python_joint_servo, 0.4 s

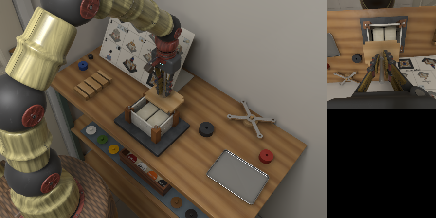R joints -6 8 33 94 0 44 4, 565 54 182, 1 0 -100, -2 100 0, 14. Torso joints 289. Base. Camera -51 -472 1081, 47 41 -78, 68 -73 3
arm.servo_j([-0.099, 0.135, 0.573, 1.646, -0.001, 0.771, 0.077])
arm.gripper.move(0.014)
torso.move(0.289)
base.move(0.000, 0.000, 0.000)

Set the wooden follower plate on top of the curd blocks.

arm.servo_j([-0.137, 0.050, 0.617, 1.762, 0.004, 0.709, 0.111])
arm.gripper.move(0.008)
